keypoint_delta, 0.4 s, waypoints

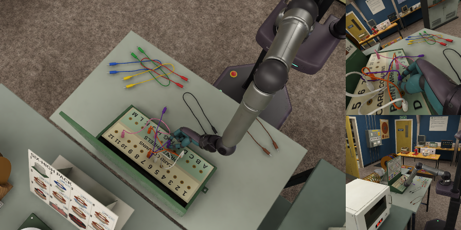R -15 1299 313, -77 53 -35, -37 6 93, 0, tips 19 38 124, 18 59 126, 7 45 63, -10 43 56, -22 42 51. Base. Camera 2192, -1 95 32, 100 1 0

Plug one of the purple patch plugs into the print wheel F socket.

R495496508508500485504504493t499519493i502478491m500500500r500500500l500500500 B500499500
